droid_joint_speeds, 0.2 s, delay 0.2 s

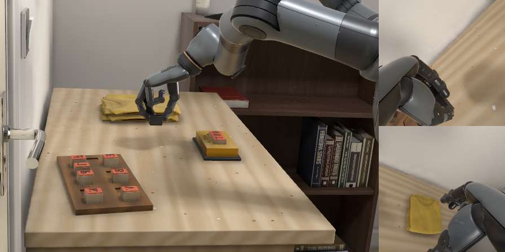R joints 63 81 -16 110 83 -101 40, 542 -314 399, 0 0 -100, 100 0 0, 96, tips 17 -13 122, 29 106 123, 6 107 125, -18 107 121. L joints 103 36 -103 99 61 -70 108, 635 -25 103, 7 3 -100, -97 -24 -7, 19, tips 17 -27 123, 24 -57 123, 6 -69 125, -13 -42 57. Torso joints 558. Camera 210 1409 500, 22 -94 -27, -97 -25 7

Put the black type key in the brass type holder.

[0.02, -0.01, -0.01, -0.01, 0.00, -0.01, 0.00, 0.00, 0.000, 0.000, 0.000, 0.000, 0.000, 0.000, 0.000, 0.000, 0.000, 0.000, 0.000, 0.000, 0.19, -0.46, 0.05, 0.04, 0.13, -0.26, 0.35, 0.95, 0.000, 0.000, 0.000, 0.000, 0.000, 0.000, 0.000, 0.000, 0.000, 0.000, 0.000, 0.000, -0.006]
